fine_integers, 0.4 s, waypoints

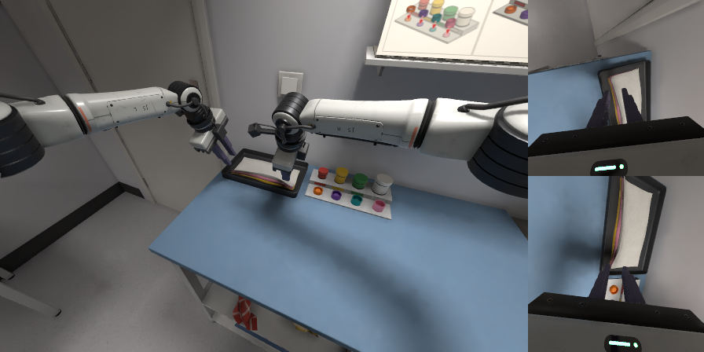R 628 0 103, 43 -3 -90, 87 -24 43, 28. L 684 207 104, 39 -20 -90, 87 -24 43, 28. Base. Head 8 40. Camera 154 12 478, 76 11 -64, 14 -99 0
62803,45,10324,22127,17240,4763,2827,68388,20728,10362,21816,16331,2747,2820,0,0,0,1379,6961

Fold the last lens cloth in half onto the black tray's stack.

62507,72,10533,22191,17284,4704,2827,68217,20806,10600,21865,16382,2706,2821,-1,-3,-2,1377,6961
